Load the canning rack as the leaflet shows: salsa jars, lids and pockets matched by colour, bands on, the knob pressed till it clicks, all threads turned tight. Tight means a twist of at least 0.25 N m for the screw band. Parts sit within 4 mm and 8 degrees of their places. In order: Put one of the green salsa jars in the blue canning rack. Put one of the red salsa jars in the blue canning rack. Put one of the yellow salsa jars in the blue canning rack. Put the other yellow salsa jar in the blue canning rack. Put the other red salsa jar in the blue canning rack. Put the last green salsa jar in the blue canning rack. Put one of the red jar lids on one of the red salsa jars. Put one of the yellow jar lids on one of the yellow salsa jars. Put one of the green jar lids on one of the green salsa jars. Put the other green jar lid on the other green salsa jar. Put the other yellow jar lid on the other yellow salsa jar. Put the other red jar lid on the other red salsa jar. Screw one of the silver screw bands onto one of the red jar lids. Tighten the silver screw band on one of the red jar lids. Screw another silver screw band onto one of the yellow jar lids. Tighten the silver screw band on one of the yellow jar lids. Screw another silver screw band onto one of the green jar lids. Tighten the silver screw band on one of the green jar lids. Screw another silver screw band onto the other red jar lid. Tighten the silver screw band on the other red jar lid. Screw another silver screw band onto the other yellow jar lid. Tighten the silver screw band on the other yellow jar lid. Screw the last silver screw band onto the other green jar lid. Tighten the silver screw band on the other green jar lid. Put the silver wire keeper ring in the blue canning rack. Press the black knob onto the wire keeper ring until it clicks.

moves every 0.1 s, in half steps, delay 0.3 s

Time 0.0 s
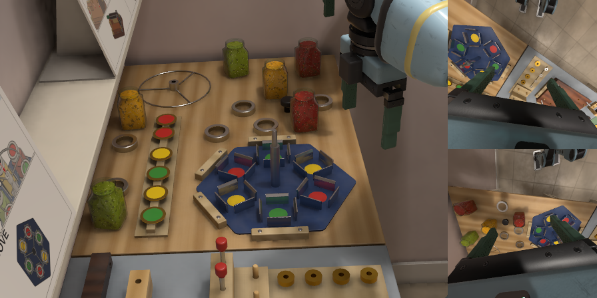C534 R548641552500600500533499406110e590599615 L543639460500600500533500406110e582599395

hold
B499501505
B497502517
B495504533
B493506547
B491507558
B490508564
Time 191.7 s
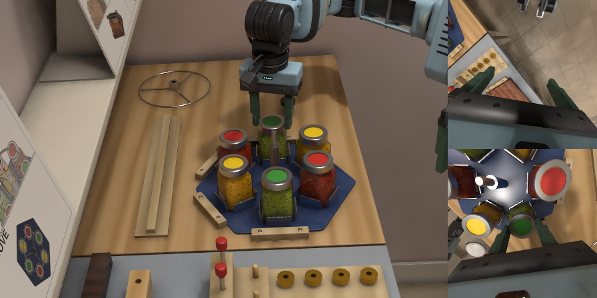C534 R511679526500600499405500530053e554637588 L573639419500600500567500426110e634598375

hold
R500494500
R500486500
R496480505502496499500
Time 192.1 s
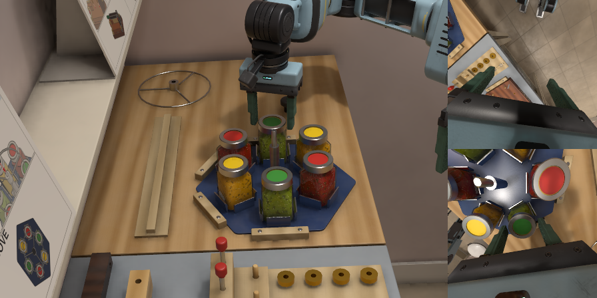C534 R511679526500600499405500532063e554637588 L573639419500600500567500426110e634598375

R489478516502490499500
R473482540506472499500
R454488566511454498500
R443494583513444499500e506494506 Le500502500
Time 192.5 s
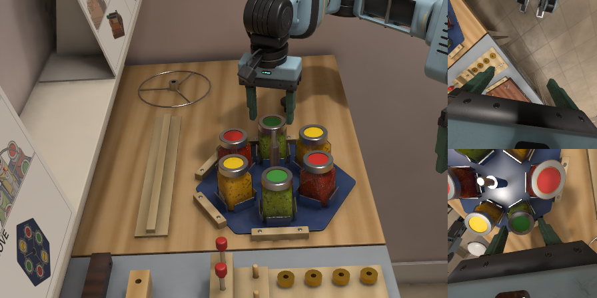C534 R510675527500600500405500530063e553636588 L573639419500600500567500426110e634598375

R440500589514438500480
R440506589515436502500
R437508588515436505500
R437512591513438506500
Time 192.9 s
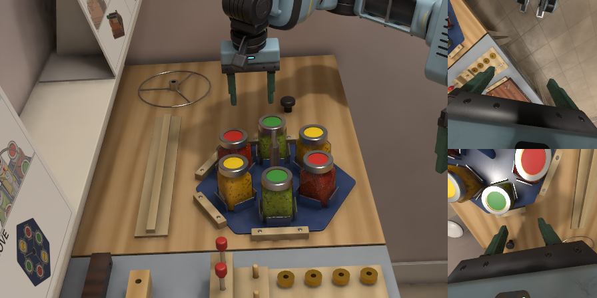C534 R500673542500600508400500495063e554636588 L573639419500600500567500426110e634598375

R438512590512438509500
R437514588512438509500
R437516588511438510500
R436520587510438513500
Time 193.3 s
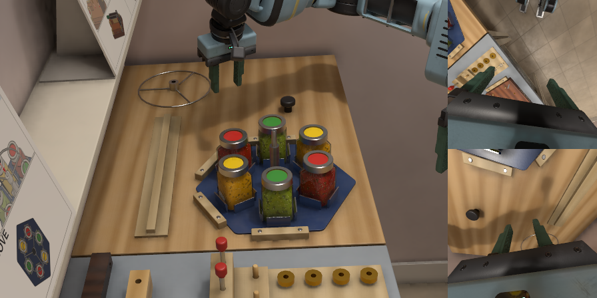C534 R487675562491598516414500450043e556637590 L573639419500600500567500426110e634598375

R438520586508440514500
R437522584506442513500
R438524581506442513500
R439528576504446514500
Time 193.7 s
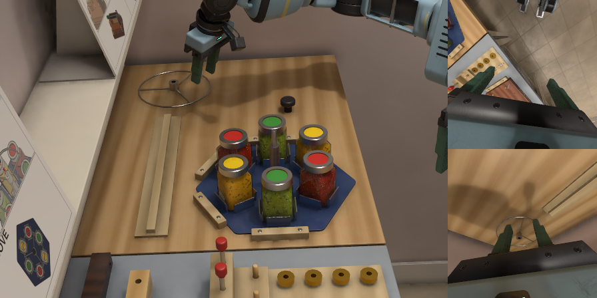C534 R473679582476596516446500416043e559638591 L573639419500600500567500426110e634598375

R442532566501452513500
R454526547502466511500
R470520528501480506500
R486514511502490503500
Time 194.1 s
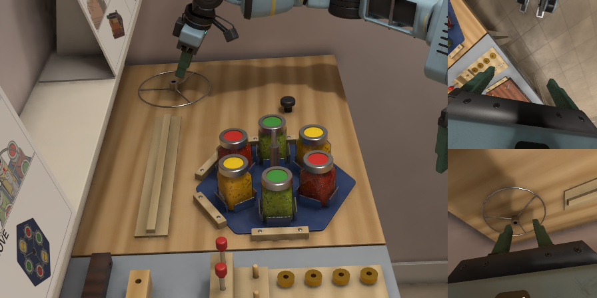C534 R460685599464593505485500401043e557639590 L573639419500600500567500426110e634598375

hold
R497500499
hold
hold
